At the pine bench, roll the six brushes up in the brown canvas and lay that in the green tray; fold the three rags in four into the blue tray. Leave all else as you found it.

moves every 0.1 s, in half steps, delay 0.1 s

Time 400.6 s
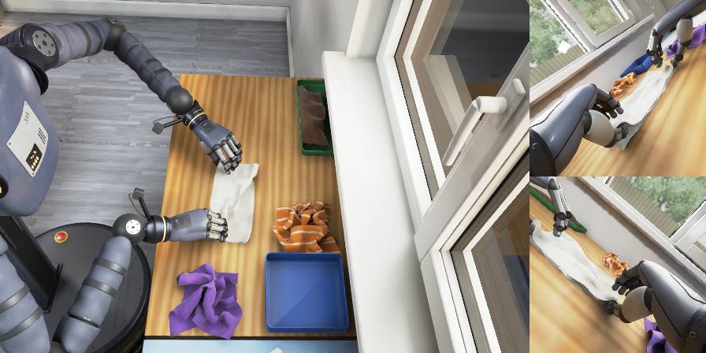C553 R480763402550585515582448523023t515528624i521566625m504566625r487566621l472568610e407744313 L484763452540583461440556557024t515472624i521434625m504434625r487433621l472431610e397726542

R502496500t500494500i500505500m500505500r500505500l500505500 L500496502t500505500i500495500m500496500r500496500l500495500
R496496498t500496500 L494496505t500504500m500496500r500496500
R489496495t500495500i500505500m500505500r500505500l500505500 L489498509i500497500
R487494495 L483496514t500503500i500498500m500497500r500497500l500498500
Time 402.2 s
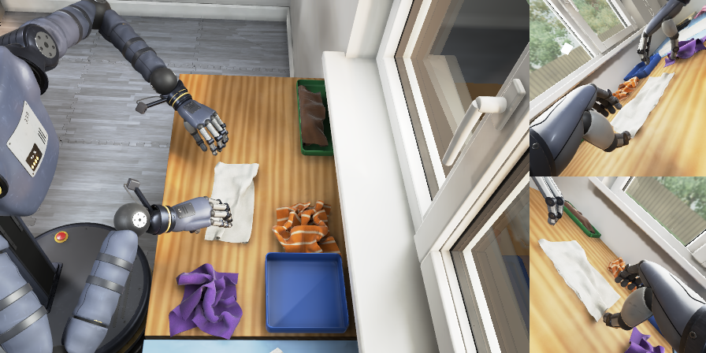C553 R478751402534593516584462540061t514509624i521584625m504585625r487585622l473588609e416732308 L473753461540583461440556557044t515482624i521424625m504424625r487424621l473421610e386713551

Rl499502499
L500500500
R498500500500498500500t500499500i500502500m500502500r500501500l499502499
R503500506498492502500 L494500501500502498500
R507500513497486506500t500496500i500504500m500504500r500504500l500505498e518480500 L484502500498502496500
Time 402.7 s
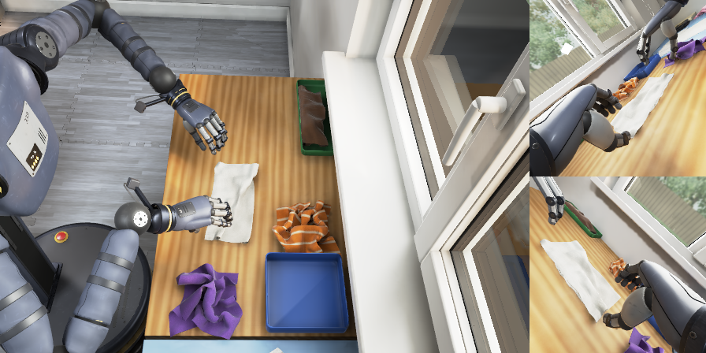C553 R478750402533593517583463542063t515508624i521586625m504586625r487586622l473586610e416732308 L473752461540583461440556557044t515482624i521424625m504424625r487424621l473421610e386713551

R510500521495478509500e527472503 L472506497493502495500
R513500527495472509500t501496500i500503500m500503500r500504500l499507498e531470505 L461508496491504493500
R513500529493468509500t501496500i500503500m500503500r500503500l499507498 L453508497491504491500
R513498529493468511500t500496500i500504500m500503500r500503500l499506498 L451508495489504489500
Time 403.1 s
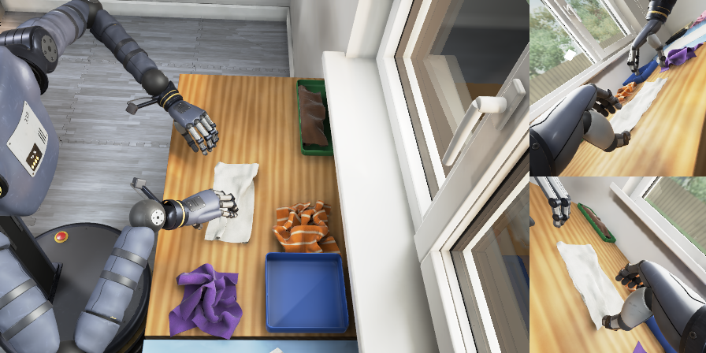C553 R480751407524595518576470557071t515504624i521589625m504590625r487590622l473590609e422726309 L466753460543579456445562556044t515482624i521424625m504424625r487424621l473421610e380714551

R513498531493468511500t500496500i500504500m500504500r500504500l500505498 L451510495489504491500
R513500531491468509500t500497500i500503500 L451512493491504491500
R515498530491468507500t500496500i500504500m500505500r500505500l500504498 L455514491491504493500
R513500531491470507500t500496500i500504500 L456514487493502495500
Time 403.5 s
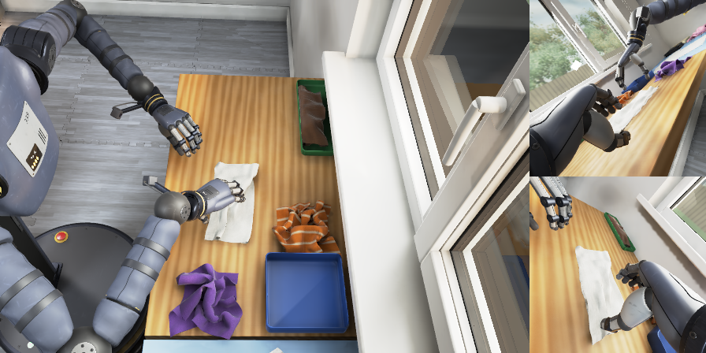C553 R482751414513598516561480576079t515499624i521594625m504594625r487594622l472596607e430720313 L455755459548572449451570553044t515482624i521424625m504424625r487424621l473421610e368718550

R511504529491470507500t500495500i500505500m500505500r500505500l500504498 L460514484495500494500
R511508527490470505500 L462514482496500496500
R511512525492470503500t500497500i500503500m500504500r500504500l499505498 L462514480496502496500
R509518525492472503500t500497500i500503500m500504500r500504500l499505498 L462514480496502496500
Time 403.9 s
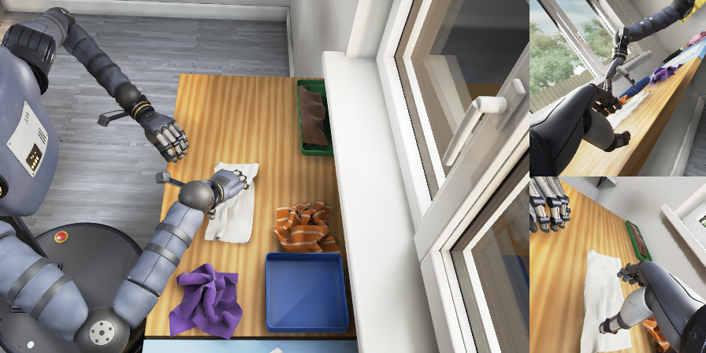C553 R485752420505599511543488590090t515494624i521600625m504599625r487600622l473598606e437716321 L447758455550568446454573550044t515482624i521424625m504424625r487424621l473421610e359723548

R509520523492474503500t500497500i500503500 L462516480496500496500
R509518523492472503500t500497499i500503500m500504500r500503500l500503498 L462516480
R509518525490472503500t500497499i500502499r500503500 L465516478498498498500
R507520525490474501500t500497499i500502499m500503500r500503500l500504498 L469516477
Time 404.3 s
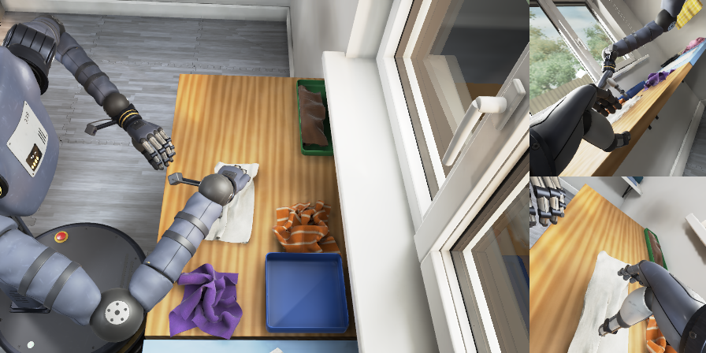C553 R487756425501600505522495597096t515490624i521604625m504604625r487604622l472601604e442715330 L438761450552565445456576548044t515482624i521424625m504424625r487424621l473421610e351727544

R506522519494478501500 L469516475498496500500
R503524512496484500500 L471516475
R501526506 L473516475500496500500
R502526502 L476514479
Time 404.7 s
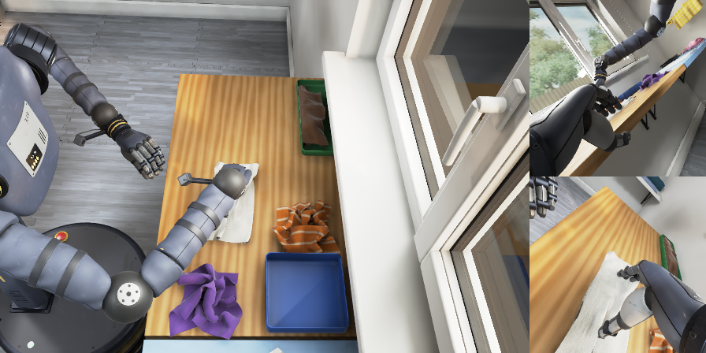C553 R488761429499600500508500600096t515488623i521601626m504606625r487607622l472604602e445716338 L432765445554564445455577546044t515482624i521424625m504424625r487424621l473421610e343732538

R502522500 L482510484500498500500
R500514498 L489506489500498500500
R500508500
R500502500
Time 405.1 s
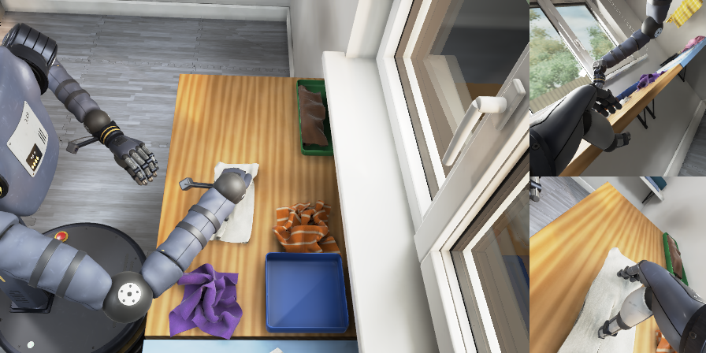C553 R488766429499600500508500600096t515488623i521601626m504606625r487607622l472604602e445718339 L428767442555564447454576545044t515482624i521424625m504424625r487424621l473421610e337735533

hold
hold
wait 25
R500502500
R500506500
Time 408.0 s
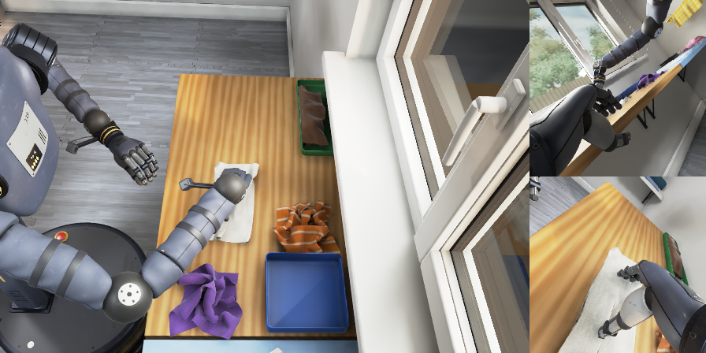C553 R488766429500600500508500600096t515488623i521601626m504606625r487607622l472604602e444718339 L429767442555564446454576545044t515482624i521424625m504424625r487424621l473421610e337735533

R500508498
R500508498502500498500
R496508498502506498500
R494508497500514500500i500505498
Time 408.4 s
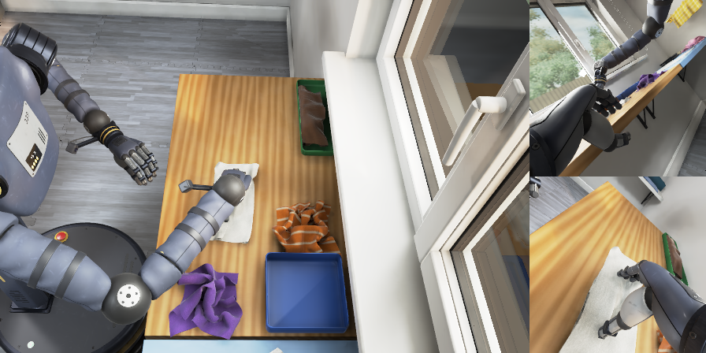C553 R488767429501600502509498600096t514488623i521602626m504606625r487607622l472604602e444719339 L428767442555564446454577545044t515482624i521424625m504424625r487424621l473421610e337735533

R491508495500522502500 L500500500
R489506493500528500500t502500500i500506498
R487506493500532500500t503501501i500506498
R485508494500534502500i500504498
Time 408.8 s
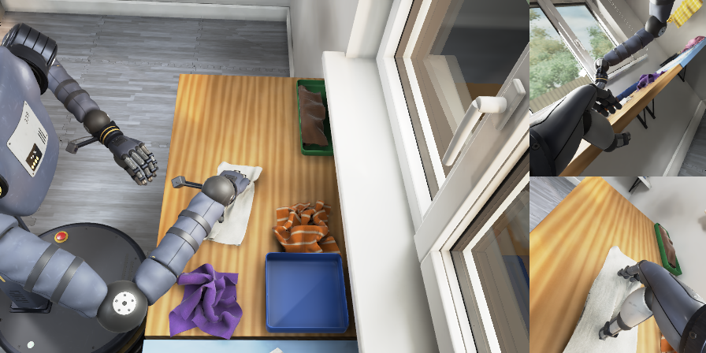C553 R486767428501600501526498597096t513487622i521605625m504607625r487607622l472604602e443720335 L428767442555564446454577545044t515482624i521424625m504424625r487424621l473421610e337735533

R485506494500534502500t504501501i500501500m500499500
R487506493500532500500i500499500
R487506493500532500500t504502501
R485506494500534500500
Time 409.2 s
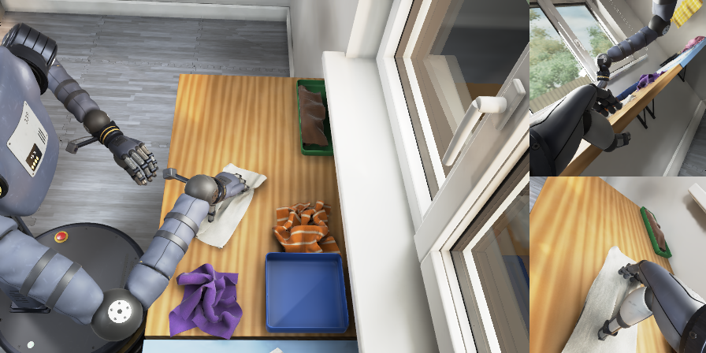C553 R484767427502600501548498587096t514487623i521606624m504607625r487607622l472604602e441721332 L428767442555564446454577545044t515482624i521424625m504424625r487424621l473421610e337735533

R485506496500534500500
R487506495500534502500t503502501
R487506495502534500500
R485506496502532500500t503502501m500498501
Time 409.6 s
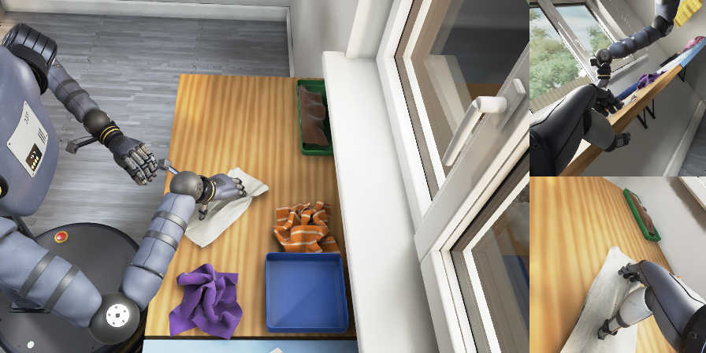C553 R481767426501600501569499573096t515487623i521606624m504607625r487607622l472604602e439724331 L428767442555564446454577545044t515482624i521424625m504424625r487424621l473421610e337735533

R485506496500532500500
R485504496500532500500m500499500
R485504494500530500500
R485506494500528500500
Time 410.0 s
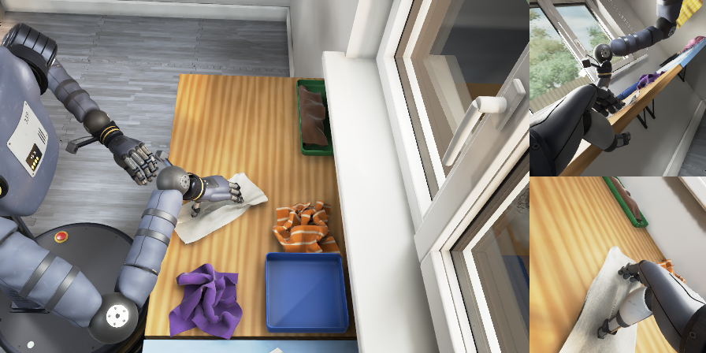C553 R478767425502600501584498555096t516488623i521606624m504606625r487607622l472604602e437728333 L428767442555564446454577545044t515482624i521424625m504424625r487424621l473421610e337735533

R483506494500528500500t501502500m500501500
R483504494500528500500t501501500
R485506494500526500500
R485506494500526500500
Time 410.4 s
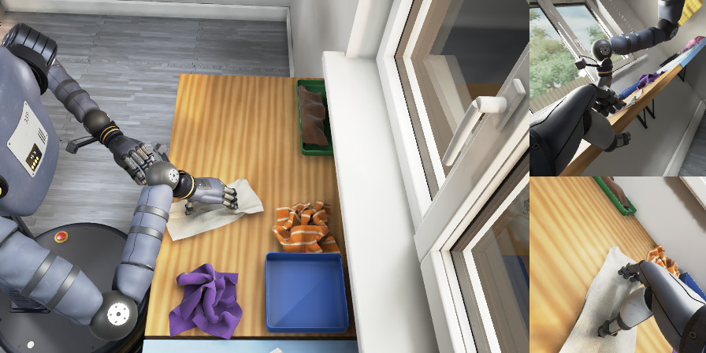C553 R475767423501600500593499537096t516489623i521606624m504607625r487607622l472604602e436731335 L428767442555564446454576545044t515482624i521424625m504424625r487424621l473421610e337735533

R485506494500528500500t501500500m500499500
R485504496500528498500
R483504494500528498500
R485506494500526500500
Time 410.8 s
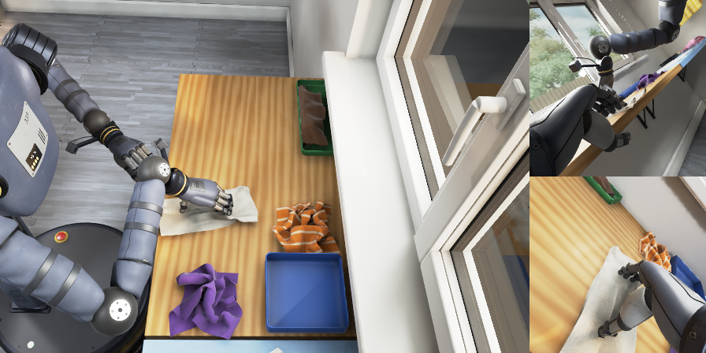C553 R472767422502600500599498517096t515489623i521606624m504607625r487607622l472604602e435734338 L428767442555564446454576545044t515482624i521424625m504424625r487424621l473421610e337735533

R487504495500522500500t501500499
R490504497500518500500
Rt502502500
Rt502503501
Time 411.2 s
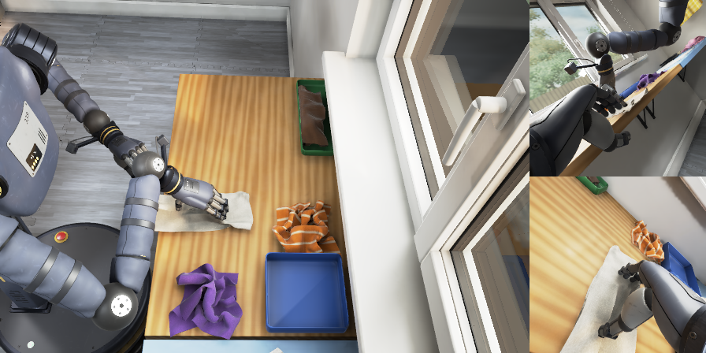C553 R470767421502600500600498502096t515489622i521606624m504607625r487607622l472604602e434737342 L428767442555564446454576545044t515482624i521424625m504424625r487424621l473421610e337735533

hold
hold
hold
Rm499499501
hold
Rt501502500
Rm500498500
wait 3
Rt500501500
hold
Rt500501501
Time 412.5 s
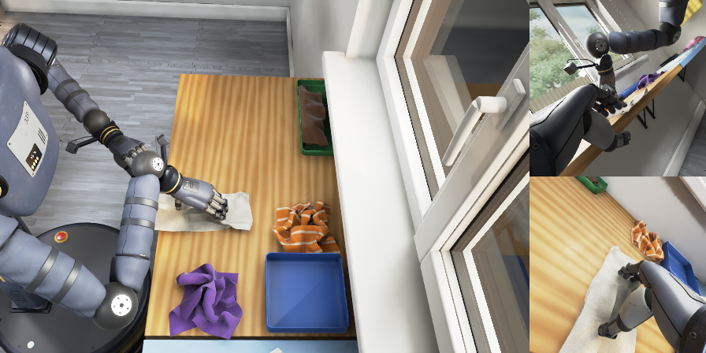C553 R470767421502600500600498502096t516491622i521606624m504606625r487607622l472604602e434737342 L428767442555564446454577545044t515482624i521424625m504424625r487424621l473421610e337735533

hold
Rt499501501
Rt499502500
Rt499501500
hold
hold
hold
Rm500500501
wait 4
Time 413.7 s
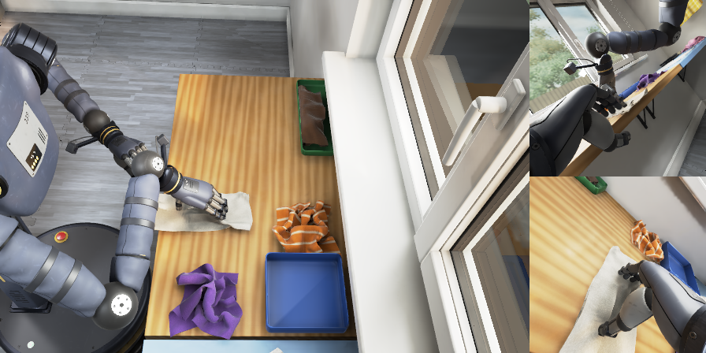C553 R470767421502600500600498502096t516491623i521606624m504606625r487607622l472604602e434737342 L428767442555564446454577545044t515482624i521424625m504424625r487424621l473421610e337735533

Rt499501500m500500499
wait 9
Rm500500501
hold
hold
hold
Rm501499500
hold
hold
hold
hold
hold
hold
R498504498500504500500
R496504498500506500500
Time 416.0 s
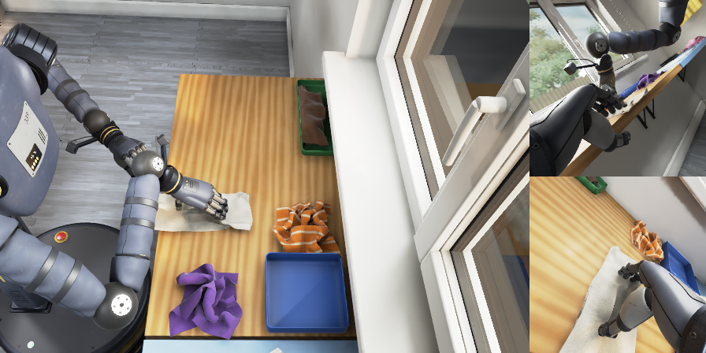C553 R470767421502600500600498502096t516491623i521606624m505606625r487607622l472604602e434737342 L428767442555564446454577545044t515482624i521424625m504424625r487424621l473421610e337735533

R494504499498508500500m499500500
R494504497498508498500t500503501i500498501m499497500r501498500l500499501
R496496496500502496500t500502501m499498500r501499500
R494488499501496492500t500504502i500496502m500496500r500496500l500497502
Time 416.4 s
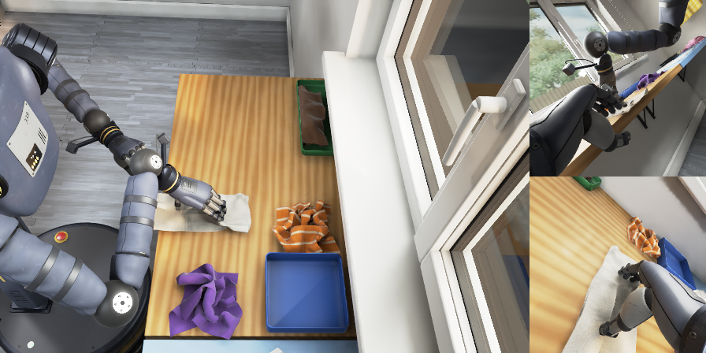C553 R469766421502600500600497496096t515493623i521605624m504605625r487606622l472604603e434738343 L428767442555564446454577545044t515482624i521424625m504424625r487424621l473421610e337735533

R494474497500490486500t500503501l500498501
R493464495500488482500t500501501i500495501m500497500r500497500
R491466493500486480500t500504501i500498501m500501500r500495500l500496502
R489474491502482478500t500510501i500497500m500499500e498484466
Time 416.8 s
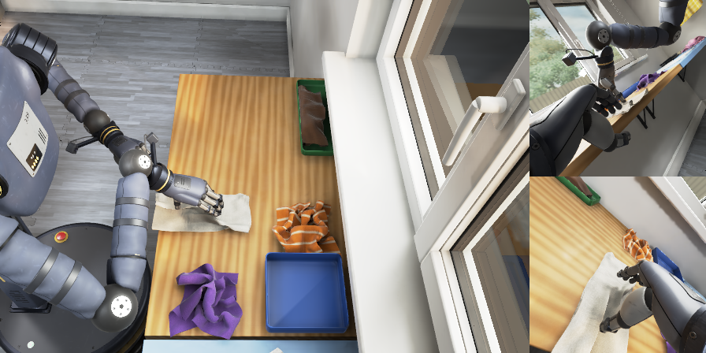C553 R468760420514599500599486504090t515495625i521598626m504602625r487602622l473599605e435736341 L428767442555564446454577545044t515482624i521424625m504424625r487424621l473421610e337735533

R487484487502478478500t500501500i500501499m500495500e491486455
R484492486504476477500t500500499i500499499m500495500r500496500l500499500e484490447
R482498486506476477500i500498499m500495500r500497500
R484498486506476477500t500501499i500497500m500495500r500496500l500498501
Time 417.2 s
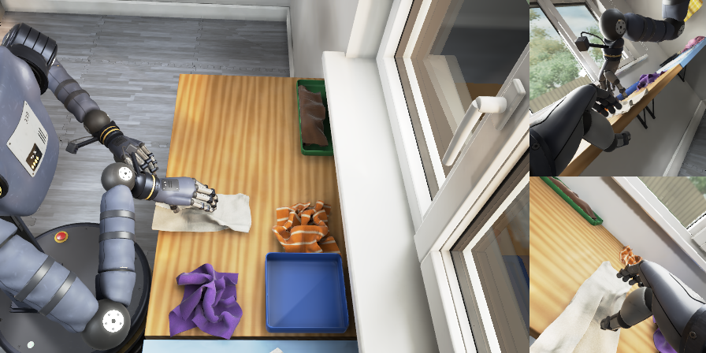C553 R466757418530595506593469520083t515499625i521597626m504598625r487596622l473595607e433733331 L428767442555564446454577545044t515482624i521424625m504424625r487424621l473421610e337735533

R484496484506476479500t500502500i500496500m500495500r500497500
R482496484508476479500t500508501i500496501m500498500r500496500l499499500
R482498484510476479500t501521500i500489501m500495500r500497500
R482500482510476479500t500503500i500497500m500495500r500496500l500497501
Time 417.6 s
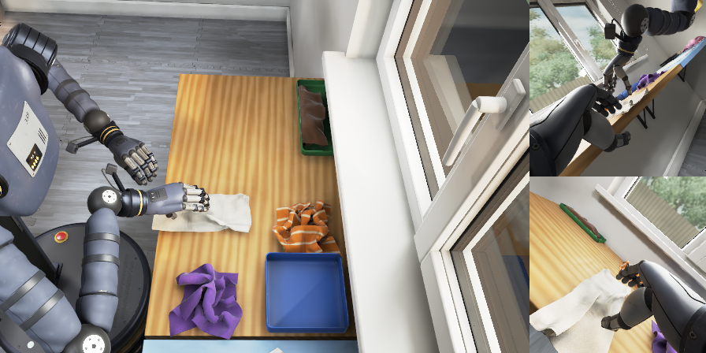C553 R462756415544588518581453534074t515504625i521592626m504593625r488592622l473592608e426732318 L428767442555564446454577545044t515482624i521424625m504424625r487424621l473421610e337735533

R478502480510476481500t500498499i500500499m500495500r500496500e453480439 L502500498
R472506479510478483500t500495499i500501499m500495500r500496500l500496501 L504500496
R467508477510478485500i500498499r500496500 L505500493502500502500
R465510478511476487500t500504500i500496500m500495500r500495500l500496500 L507500489
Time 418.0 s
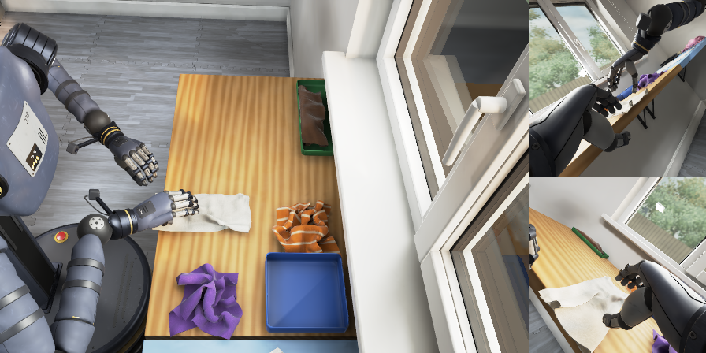C553 R457756411551579532567439543065t515508624i521589625m504586625r488587622l473588609e415728305 L429767441554565447454576545044t515482624i521424625m504424625r487424621l473421610e338735533

R465510478513476487500t500503500i500495500 L511500487502500502500
R465512478513478487500t500508500i500496500r500496500l500496500 L511502487
R465512478511480487500t501520498i500490500m500495499r500497500 L511502487502502502500
R465514478509482489500t499500500i500499500m500499500r500497500l500497500 L511502489502502504500
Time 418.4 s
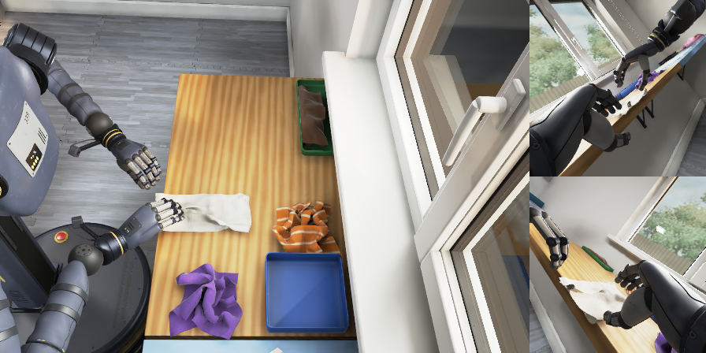C553 R449758406552571548552429548054t515514624i521583625m504582625r488582622l473584609e402725294 L431767438554566448453575547044t515482624i521424625m504424625r487424621l473421610e339739531

R462518480507486493500t500505500i500494500m500495500e464486480 L511500489
R458518484506492495500t499493501i500499500m500498501r500498500l500498500 L509500489502500502500
R458520486504494498500t500497500m500498500 L507500491
R460520486 L504500496
